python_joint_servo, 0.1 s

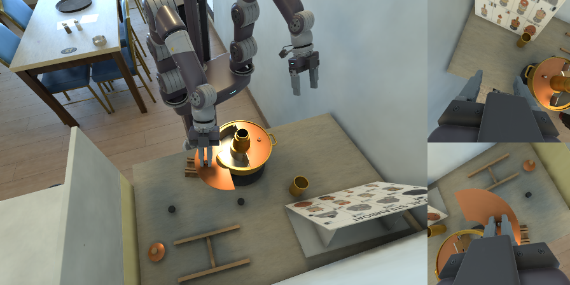R joints 2 1 17 111 -32 29 58, 468 -258 249, 40 -27 -87, -56 -83 0, 15. L joints 5 -2 -4 125 9 32 -17, 437 202 315, 50 -4 -87, -9 -100 0, 70. Torso joints 649. Base. Camera 795 -389 877, -50 26 -83, 52 85 -5
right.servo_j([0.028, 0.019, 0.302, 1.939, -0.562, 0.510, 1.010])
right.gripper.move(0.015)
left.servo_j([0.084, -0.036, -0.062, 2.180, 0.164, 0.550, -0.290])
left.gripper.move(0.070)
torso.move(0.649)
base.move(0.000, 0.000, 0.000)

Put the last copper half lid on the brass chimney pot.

right.servo_j([-0.099, -0.093, 0.303, 2.027, -0.586, 0.589, 1.143])
right.gripper.move(0.000)
left.servo_j([0.085, -0.035, -0.058, 2.187, 0.169, 0.538, -0.296])
torso.move(0.652)
